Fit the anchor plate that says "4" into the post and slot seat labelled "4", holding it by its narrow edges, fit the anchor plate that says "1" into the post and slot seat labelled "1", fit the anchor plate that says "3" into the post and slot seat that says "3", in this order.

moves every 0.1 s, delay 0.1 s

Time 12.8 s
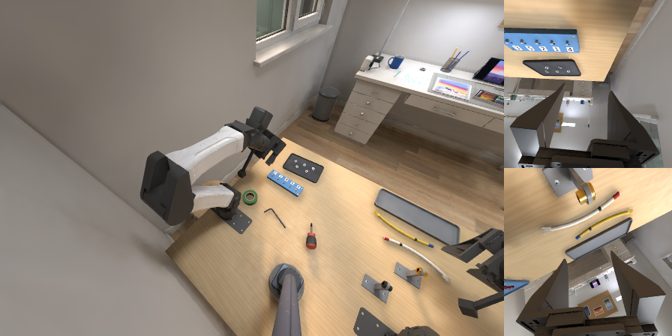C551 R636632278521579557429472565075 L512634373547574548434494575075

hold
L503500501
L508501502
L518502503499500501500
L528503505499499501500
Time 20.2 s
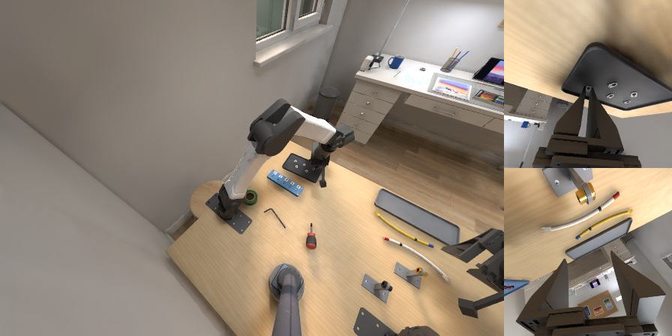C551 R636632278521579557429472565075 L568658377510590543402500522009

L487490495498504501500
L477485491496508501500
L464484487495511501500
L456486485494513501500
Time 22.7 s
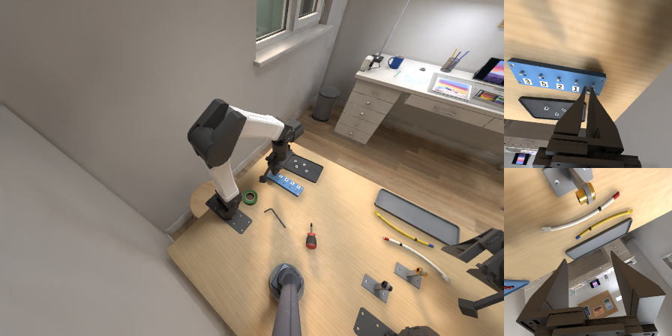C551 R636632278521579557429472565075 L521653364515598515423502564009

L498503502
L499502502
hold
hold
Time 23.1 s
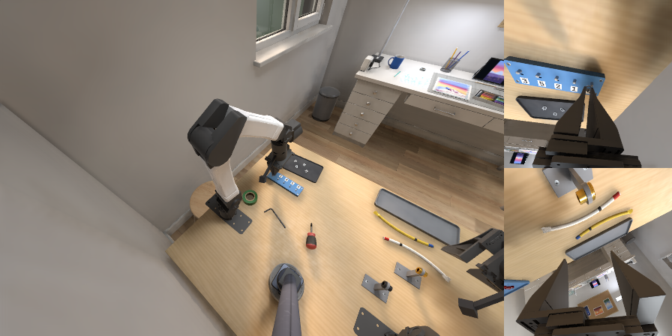C551 R636632278521579557429472565075 L521653365515598516422502563009

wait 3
L499503501500499500500
L498504502500498500500
L498504502499498500500
hold
L499503501
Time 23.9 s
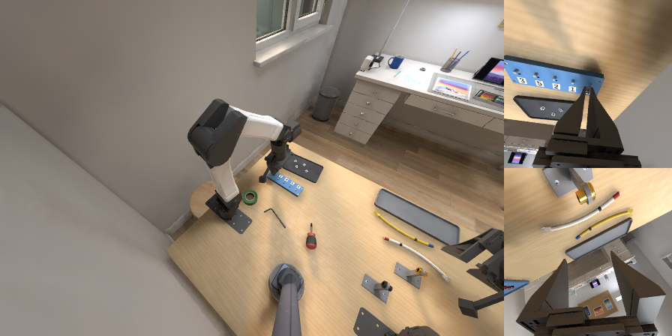C551 R636632278521579557429472565075 L520654365515598515421502561009

L499503502500499500500
L499503502
L499503502
L501503500
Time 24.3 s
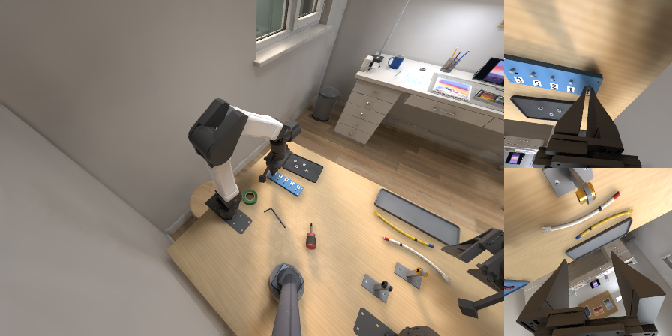C551 R636632278521579557429472565075 L520655366515598516421502561009

L502504499500501501500
L502504500
L501504501
L500505501500499500500
L500506500
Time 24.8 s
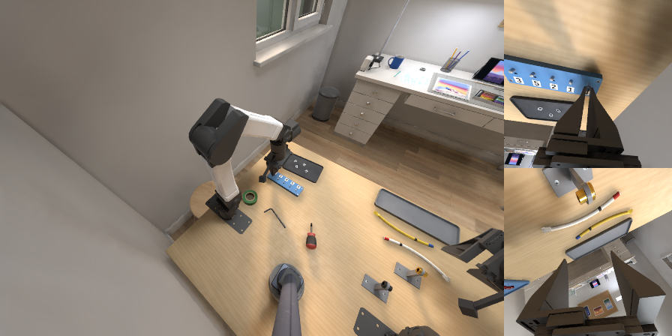C551 R636632278521579557429472565075 L520655366514598516421502561009

L500508500
L499508499
hold
hold
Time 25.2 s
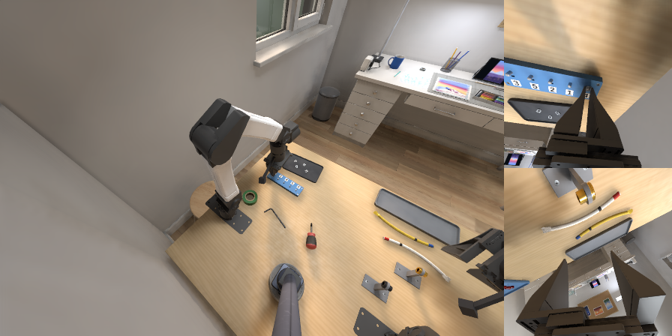C551 R636632278521579557429472565075 L520656366514598516421502561009

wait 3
L499503500500500500510
L499503500500500500508
hold
hold
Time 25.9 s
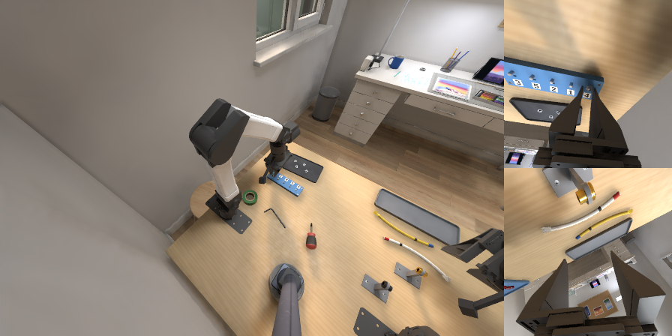C551 R636632278521579557429472565075 L520656366515598515421503561017

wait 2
L499497500
L501490500501501501500
L512486504502504499500
L527485509504509496500
L540488514506514495500
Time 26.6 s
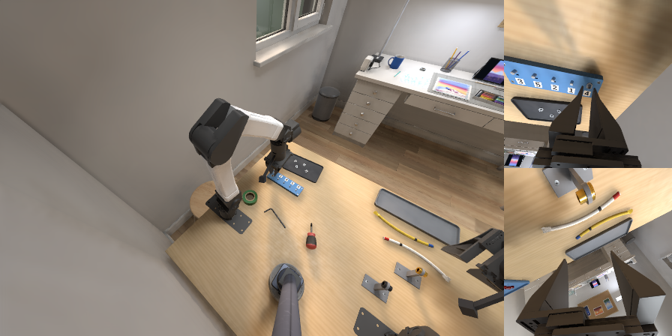C551 R636632278521579557429472565075 L523653366516597516423503564017

L547492515506517494500
L552496514506519493500
L553499513506519493500
L550501510505518493500
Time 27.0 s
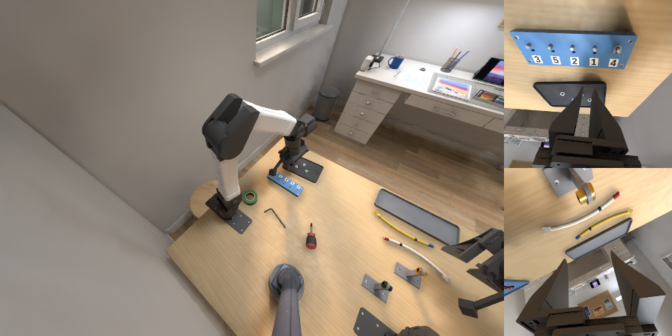C551 R636632278521579557429472565075 L541650372528594518440502580017

L545504508504515494500
L534508505502511495500
L524512502501508497500
L514512499501505498500
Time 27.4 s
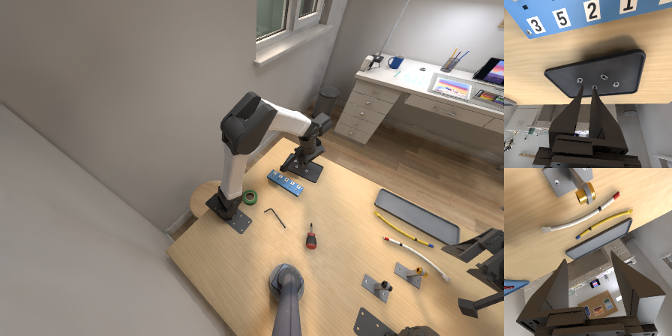C551 R636632278521579557429472565075 L556652374538591517455502589017

L509510498
L505507498
L503507497
L501506496499501501500
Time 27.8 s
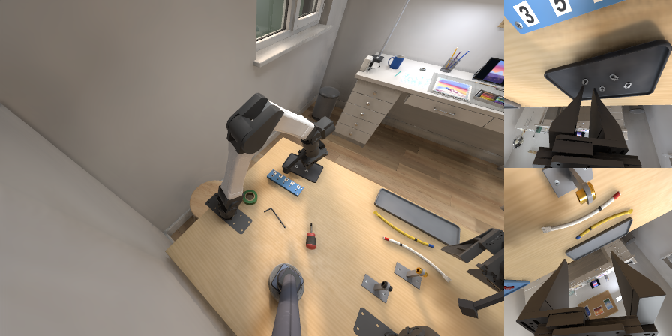C551 R636632278521579557429472565075 L559655374540590517458502591017

hold
hold
hold
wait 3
L501504498
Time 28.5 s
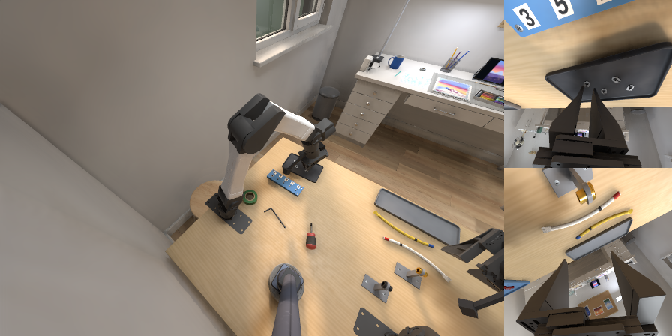C551 R636632278521579557429472565075 L559656374540590516458502591017

L502506498
L502507498500501500500
L501506498
L500506499
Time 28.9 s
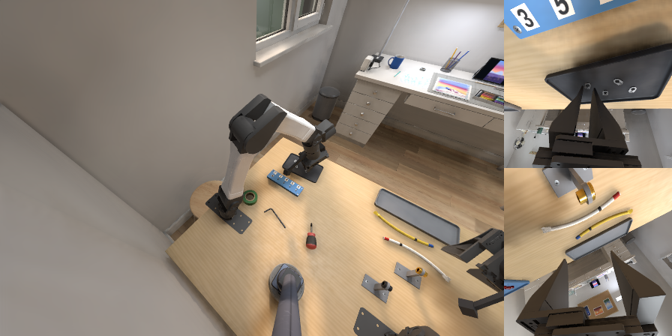C551 R636632278521579557429472565075 L560658373540590516459502591017

L500505499
L500505499
L500505499
L500504498
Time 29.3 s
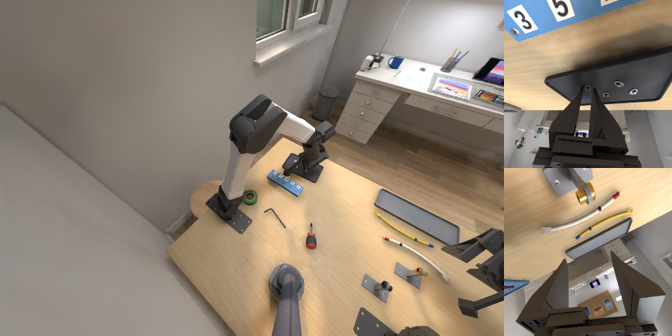C551 R636632278521579557429472565075 L560658373540590516459502591017

hold
hold
L500504499499500501497
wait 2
L500504498500501501497
hold
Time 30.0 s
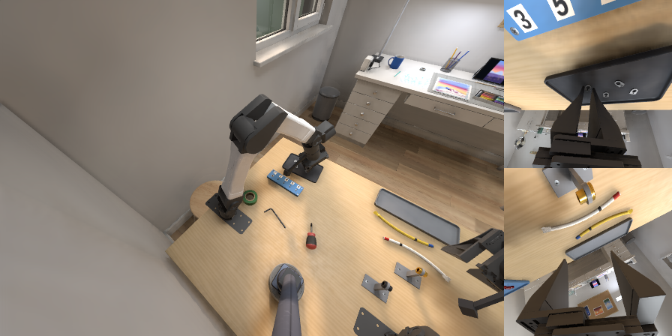C551 R636632278521579557429472565075 L560658373540590516459502591011

L499504498499500500497
hold
hold
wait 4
L498498498499500501495
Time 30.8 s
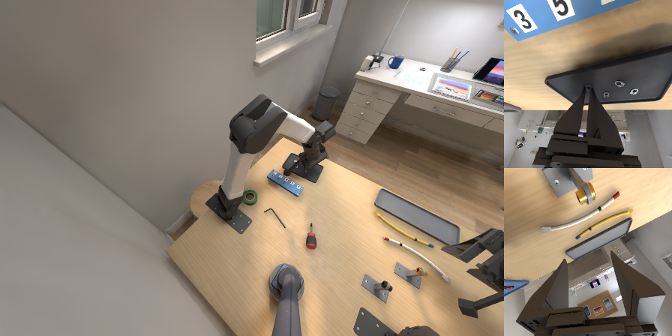C551 R636632278521579557429472565075 L560658373540590516459502591009

L495492497499499501495
L487486491498496503500
L478483487498491504500
L466483485498486505500
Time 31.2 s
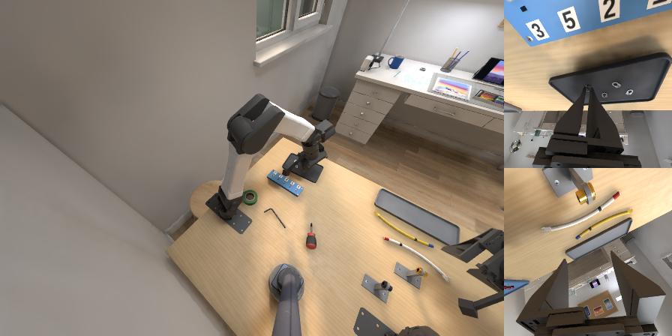C551 R636632278521579557429472565075 L555654371535592516454502589009

L459486482496484507500
L455491479495483508500
L455494478495483508500
L457497482495484508500
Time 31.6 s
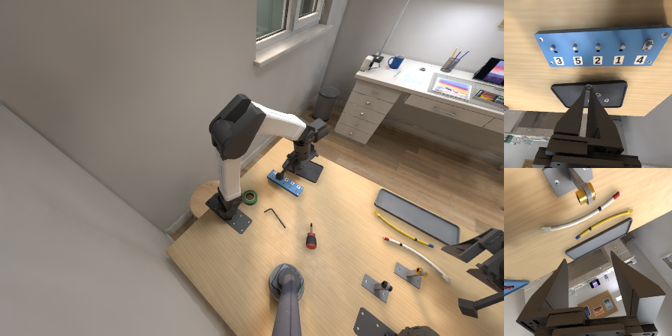C551 R636632278521579557429472565075 L539650363523596517435502576009

L462499486495486506500
L471503492496489504500
L479507496497492503500
L488508501499495502500
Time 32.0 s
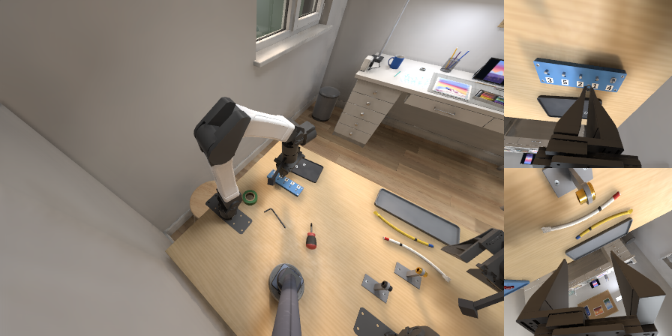C551 R636632278521579557429472565075 L527651359514598514424501565009

L493508502500497501500
L497505503
L498504503
L499503502500499500500
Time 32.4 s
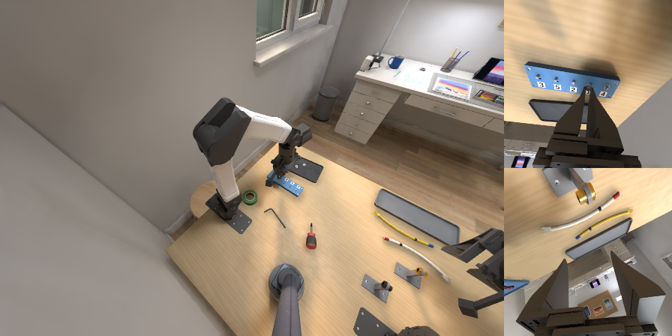C551 R636632278521579557429472565075 L526653360513598515423501563009

L500503501
hold
L499503501
hold
hold
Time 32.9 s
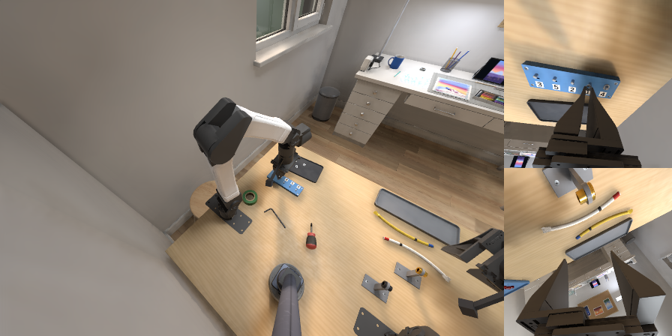C551 R636632278521579557429472565075 L526654360513598515422501563009

hold
L499503501500499500500
L499505503
L499505503
L500504502500499501500
L500503501
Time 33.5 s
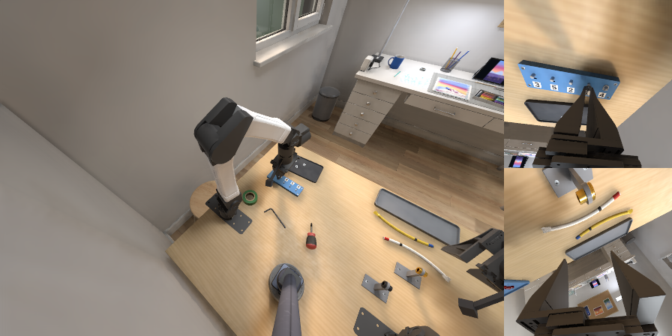C551 R636632278521579557429472565075 L526655361513598515422501562009

L499503502500499500500
L500502502500499500500
L500502502
L502502501500500500500
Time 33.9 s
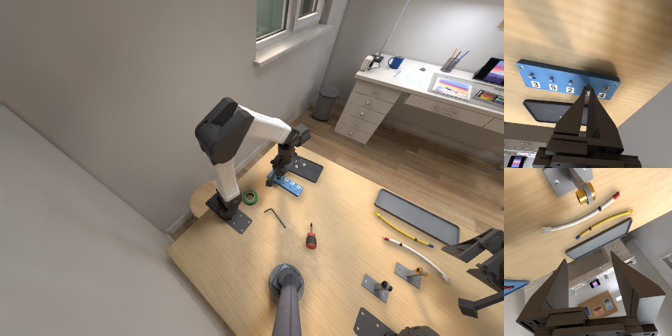C551 R636632278521579557429472565075 L526655362513598515421501562009

L503501500500501500500
hold
L501500503
L500501502
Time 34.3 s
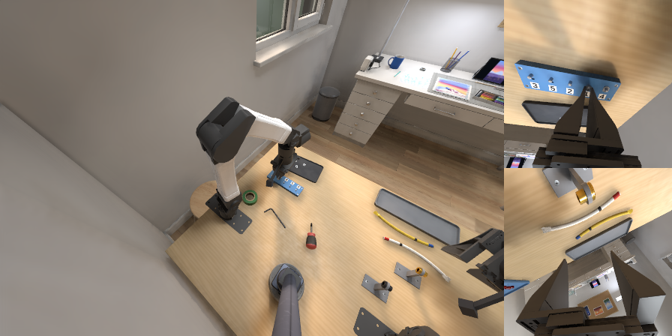C551 R636632278521579557429472565075 L526656362513598514421501562009

L500503501501500500500
L499505501
L499506501500499500500
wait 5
L500500500500500500500
hold
hold
hold
L500500501500500500510
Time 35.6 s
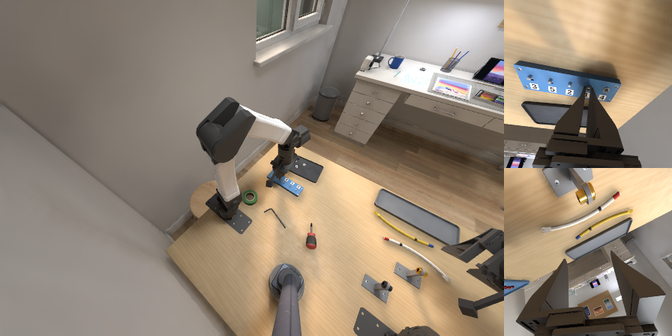C551 R636632278521579557429472565075 L526656361513598515421501562009

L500500500500500500508
hold
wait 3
L499497501
L500494502500499500500
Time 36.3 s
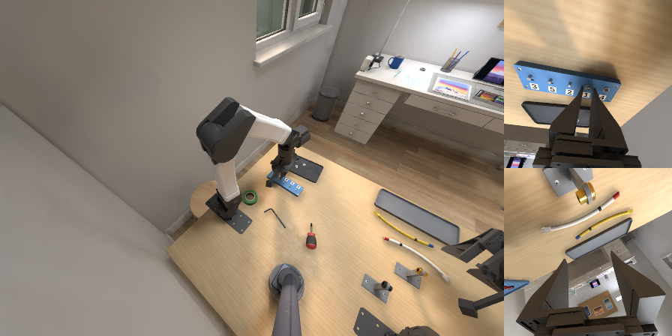C551 R636632278521579557429472565075 L526656361513598515421501562017

L504490506502495499500
L509487510503490498500
L512488514504486498500
L514491516505483498500
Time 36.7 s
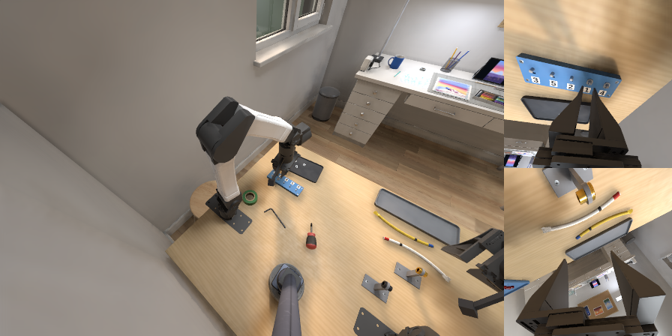C551 R636632278521579557429472565075 L528653364513598518416501555017

L515495517505481498500
L515497518505480498500
L517498519506480498500
L517499519506481499500
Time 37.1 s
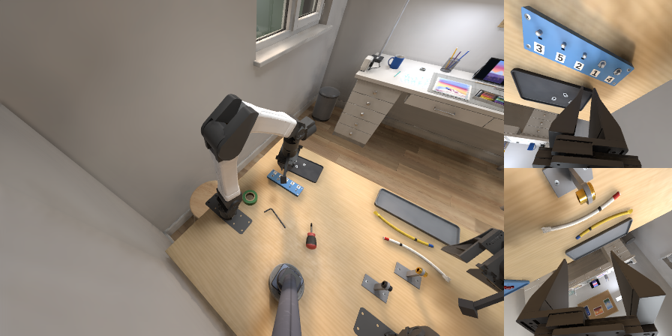C551 R636632278521579557429472565075 L534651370509596527405500532017

L519499518506481499500
L519499517506481499500
L519499515506481500500
L517500514506482501500
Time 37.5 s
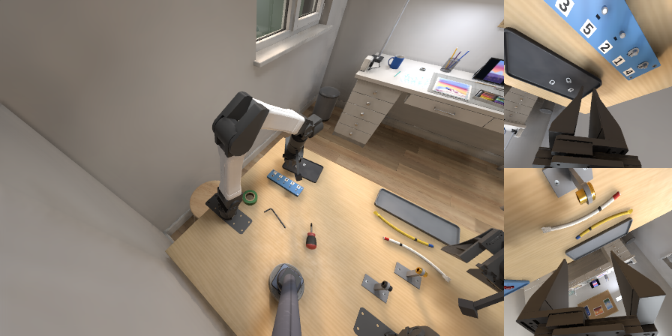C551 R636632278521579557429472565075 L540650377502593536400500506017

L516502512505484501500
L513504510504487501500
L510508505502491501500
L507511501501495501500
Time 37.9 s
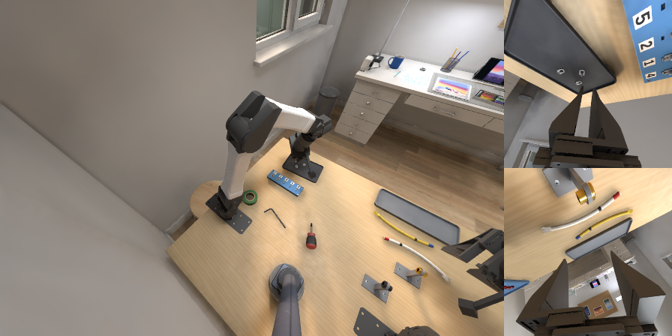C551 R636632278521579557429472565075 L546651381493591542401499486017

L505512499
L504509499
L502507499
L500506498
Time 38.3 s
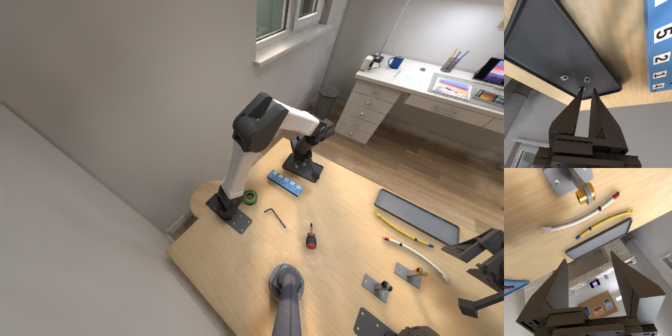C551 R636632278521579557429472565075 L548655381492590542401499483017

hold
L500504499
hold
hold
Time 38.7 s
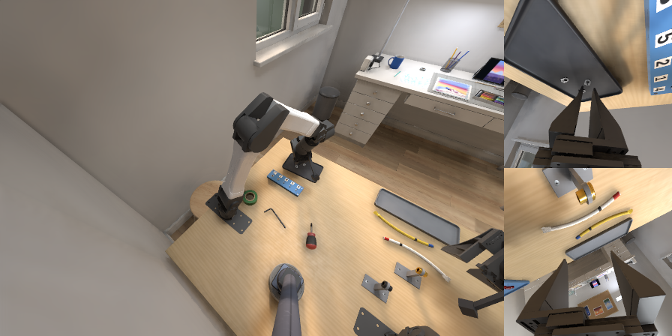C551 R636632278521579557429472565075 L548656381492591542401499483017

L500502500501501500500
hold
hold
hold
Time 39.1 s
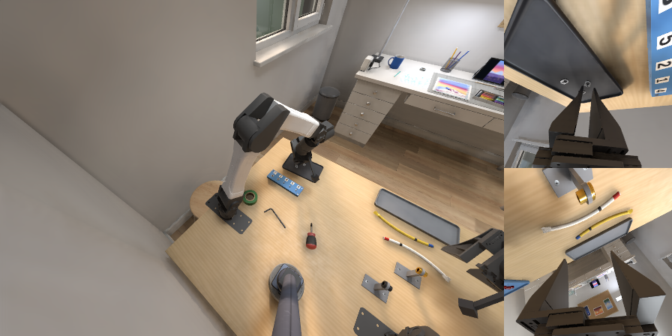C551 R636632278521579557429472565075 L548656381492590542401499483017

L501503500
L501506500
L501507499
L501507499500500501500
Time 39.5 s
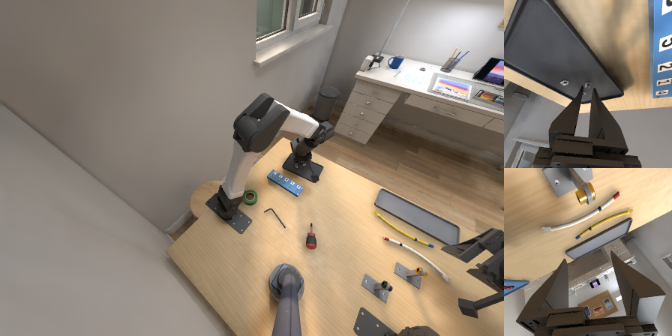C551 R636632278521579557429472565075 L549657381493590542401500483017

L500506499
L500505500
L500505500
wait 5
L501504500500500500497
hold
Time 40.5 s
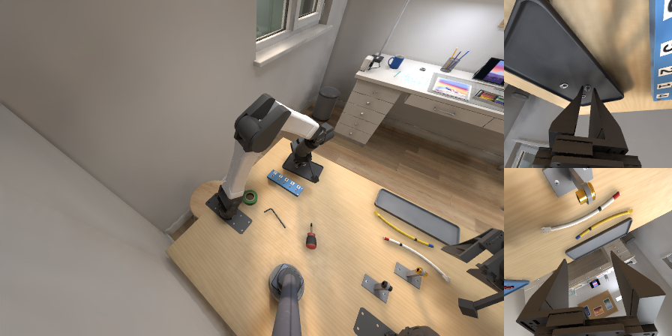C551 R636632278521579557429472565075 L548658381492590542401499483017

hold
L501504499500500501497
hold
L500504500500500500497
